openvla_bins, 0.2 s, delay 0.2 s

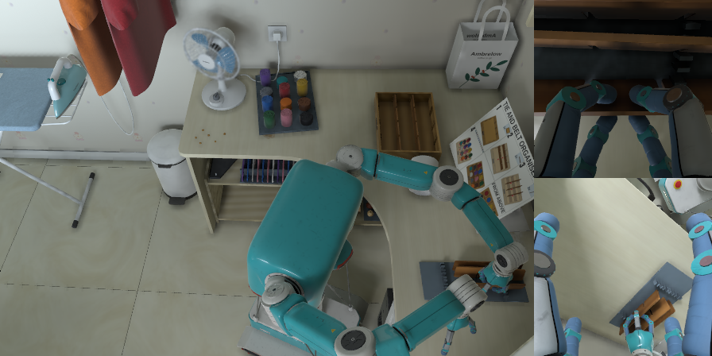R 479 395 1312, 6 58 81, 23 -80 55, 126, tips 0 -73 123, 72 0 123, 0 72 123, -72 0 123. L 740 354 1619, 7 57 82, 74 -58 34, 21, tips 0 17 123, 17 0 123, 0 -17 123, -17 0 123. Base. Camera 1621, -7 -58 -81

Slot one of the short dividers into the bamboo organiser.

128 128 128 128 128 128 255 128 128 128 128 128 128 128 128 128 128 128 128 128 128 128 128 128 128 19 128 127 128 128 128 128 128 129 128 128 128 128 128 128 128
